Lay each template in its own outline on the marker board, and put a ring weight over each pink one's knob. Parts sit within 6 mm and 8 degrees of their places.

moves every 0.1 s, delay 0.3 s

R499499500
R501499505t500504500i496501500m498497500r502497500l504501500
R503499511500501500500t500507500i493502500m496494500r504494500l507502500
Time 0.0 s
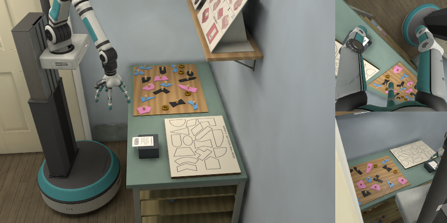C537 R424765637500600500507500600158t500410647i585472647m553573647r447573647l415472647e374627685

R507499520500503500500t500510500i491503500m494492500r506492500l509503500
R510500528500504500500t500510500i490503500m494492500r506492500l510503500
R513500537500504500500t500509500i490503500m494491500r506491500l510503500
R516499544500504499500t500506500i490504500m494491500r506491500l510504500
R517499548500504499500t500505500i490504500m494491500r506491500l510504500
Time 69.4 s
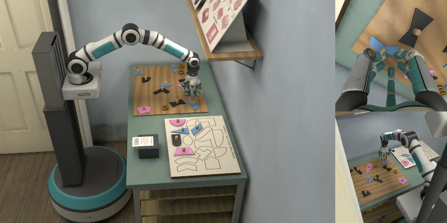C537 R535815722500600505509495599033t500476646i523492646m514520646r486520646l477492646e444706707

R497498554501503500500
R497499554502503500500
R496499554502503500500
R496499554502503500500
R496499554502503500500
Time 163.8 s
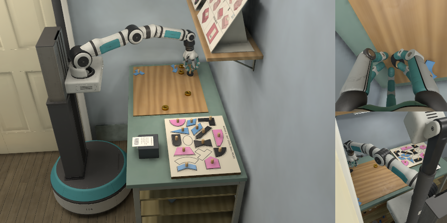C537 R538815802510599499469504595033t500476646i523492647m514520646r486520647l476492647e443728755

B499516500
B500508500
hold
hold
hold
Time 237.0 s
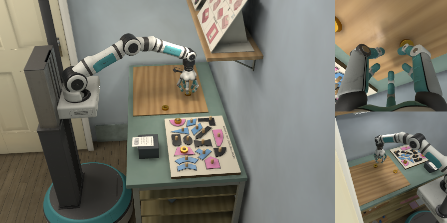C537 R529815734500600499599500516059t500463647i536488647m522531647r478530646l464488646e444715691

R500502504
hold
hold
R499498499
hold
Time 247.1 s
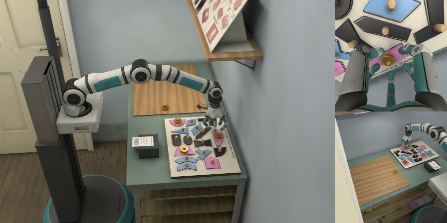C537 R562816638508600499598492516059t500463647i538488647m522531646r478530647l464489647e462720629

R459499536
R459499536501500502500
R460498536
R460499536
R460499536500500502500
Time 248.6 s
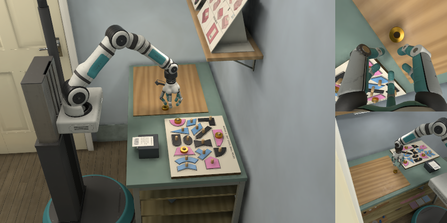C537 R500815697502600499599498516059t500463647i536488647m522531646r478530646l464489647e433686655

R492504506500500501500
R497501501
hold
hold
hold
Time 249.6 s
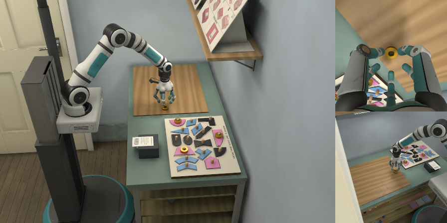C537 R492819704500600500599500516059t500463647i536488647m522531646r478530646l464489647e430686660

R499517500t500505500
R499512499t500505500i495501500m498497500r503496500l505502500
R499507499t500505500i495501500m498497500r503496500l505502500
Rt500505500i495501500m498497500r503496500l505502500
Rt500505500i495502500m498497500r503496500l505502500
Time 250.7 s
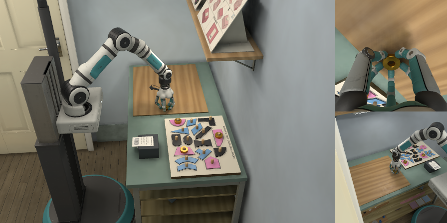C537 R492830704500600500599500516042t500472647i527491647m517524647r483523647l474492648e435693664

Rt500524487i468511480m481475480r519473481l533511479
Rt500520490i472509484m484478485r516477485l529509483
R499496499t500517491i475509486m486481487r514480487l526508485
R499488499t500516493i477508488m487483489r513481489l524507487
R500479498t500515493i478508489m487484490r512482490l523506488
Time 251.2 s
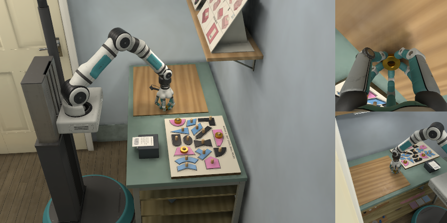C537 R492831704500600500599500516036t500474646i525492646m516521646r485521646l476493646e435693664

R503474492t500514493i479508489m488485490r511483490l522506489
R506472485t500514493m488486491r511483490l521506489
R511476477t500513494i480507490r511484491
R514483469l520506490
R518491460
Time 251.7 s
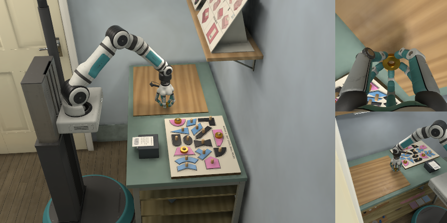C537 R493822702500600500599500516037t500474646i525492646m516522646r485521646l476492647e433689661

R522496454i481507490l520505490
R524498451m489486492
R523498451t500512494
R523498451m489487492r511485491
R523499451
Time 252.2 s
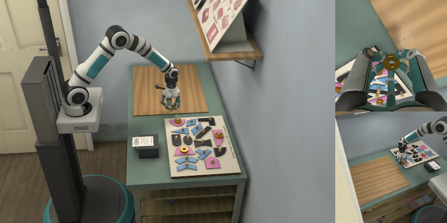C537 R503817683500600500599500516037t500474646i525492646m516522646r485521646l475492647e434685651

R523499451
R523499451
R523498451
R523498451
R523499451
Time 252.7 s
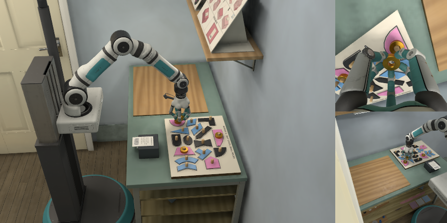C537 R516816657499600500599501516037t500474646i525492646m516522646r485521646l475492647e440686639

R523499451
R523498451
R522498451
R522499451
R523499451500500499500
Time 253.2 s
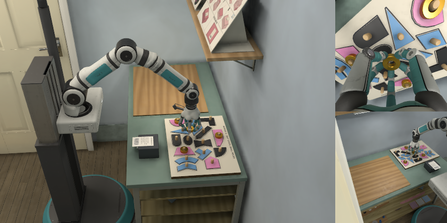C537 R528817631499600500599501516037t500474646i525492646m516522646r485521646l475492647e447691627

R523499451
R523498451
R523499452
R523499453
R520499458
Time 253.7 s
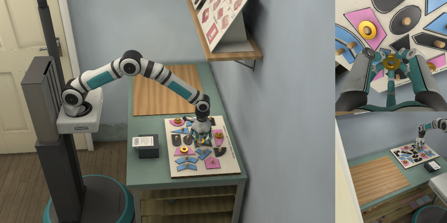C537 R541817605500600500599500516037t500474646i525492646m516522646r485521646l475492647e453701615

R516499465
R511502475
R508505483
R504504491
hold
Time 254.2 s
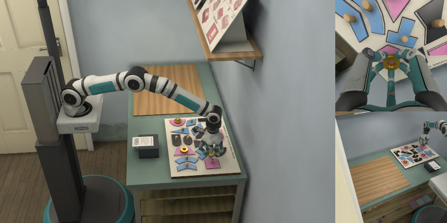C537 R552817583500600500599500516037t500474646i525492646m516522646r485521646l475492647e459716604

hold
hold
R499499500
hold
R499499501
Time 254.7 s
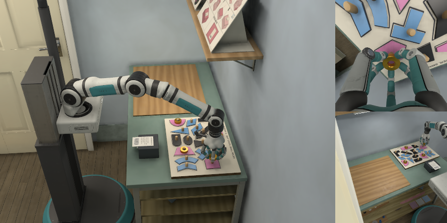C537 R554819579500600500599500516037t500474646i525492646m516522646r485521646l475492647e460722602

hold
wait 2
R499502500
R499507500i480507490m490488493r511484491l519506490
R498511500
R498512500
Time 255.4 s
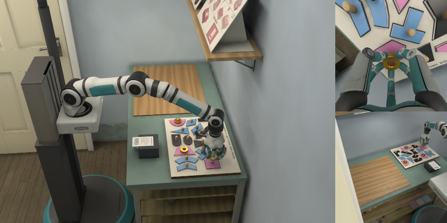C537 R554819579500600500599500516037t500474646i525492646m516522646r485521646l475492647e460722602

R499512500
R499511500t500509496i485505493m492491495r508488494l515504493
R499508500t500503499i495502498m497497498r503496498l505501498
R499504500t500499500i501500500m501500500r500501500l499500500
hold
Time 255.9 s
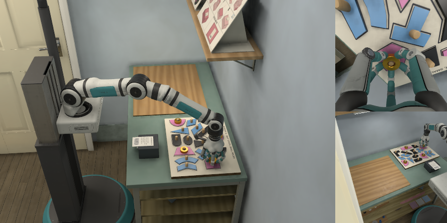C537 R554826579500600500599500516037t500474646i525492646m516522646r485521646l475493647e461725602

Rt500499500m500501500r499500500
Ri501500500m500501500r499500500l499500500
Rt500497500i502499500m501502500r498502500l497499500
Rt500492500i507497500m504506500r496506500l492497500
Rt500491500i509497500m506509500r495507500l488495500
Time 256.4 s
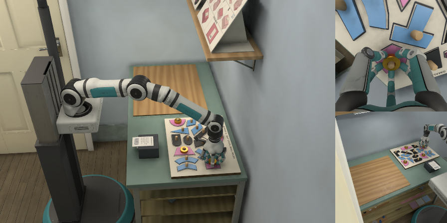C537 R554827579500600500599500516041t500472646i527492647m517524647r483523647l474492647e462727602

Ri508497500m507509499l488495499
R499499500i506498500m506507499l490496499
R499491500i504498500m502503500l496498500
R499480501i503499500m499498501l502501501
R495469505i499500500
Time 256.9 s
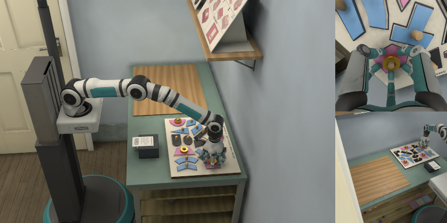C537 R554827579500600500599500516059t500463646i535489646m523532646r479529646l463488646e462727602

R489463510t500497500i501500500m499499500r498502500l501501500
R484458517t500494500i504499500m502503500r496505500l496499500
R479456523t500491500i507498500m505507500r495508500l492498500
R476454526t500492500i507498500r495507500l493498500
R476454526l495498500
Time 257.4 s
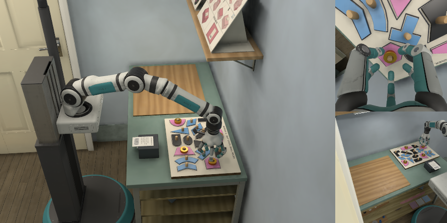C537 R551814582500600500599500516062t500461646i538488646m523532647r477531647l462488647e459717603

R476460527
R476467526
R479474522
R484481516
R491489509
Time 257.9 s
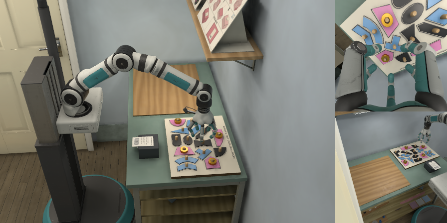C537 R539792596501600500599499516080t500452647i545485647m528538647r472539647l455485647e447692611

hold
hold
R499500499
hold
hold
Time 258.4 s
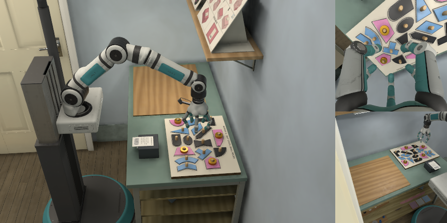C537 R534785602500600500599500516080t500452647i545485647m528538647r472539647l454485647e440684614

hold
hold
hold
hold
hold
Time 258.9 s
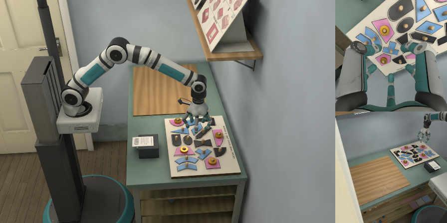C537 R534785602500600500599500516080t500452647i545485647m528538647r472539647l454485647e440684614

hold
hold
hold
hold
hold
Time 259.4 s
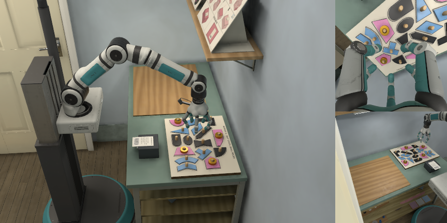C537 R534785602500600500599500516080t500452647i545485647m528538647r472539647l454485647e440684614

done
